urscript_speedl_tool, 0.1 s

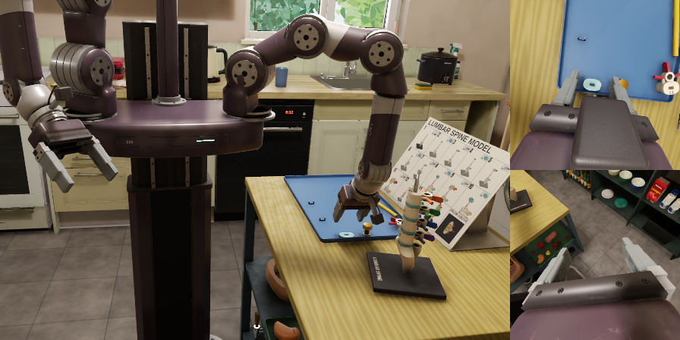R -294 324 756, 65 62 -44, -47 -13 -87, 94. L 287 559 1106, -8 85 53, 99 0 14, 59. Base. Camera 627, 2 36 93, 100 -4 0

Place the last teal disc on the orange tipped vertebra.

speedl(in_tool([0.000, 0.000, 0.000, 0.00, 0.00, 0.00]), a=5) # right
rq_move(0) # right
speedl(in_tool([-0.030, -0.001, 0.048, 0.00, 0.00, 0.00]), a=5) # left
rq_move(95) # left
set_base([0.000, 0.000, 0.00])
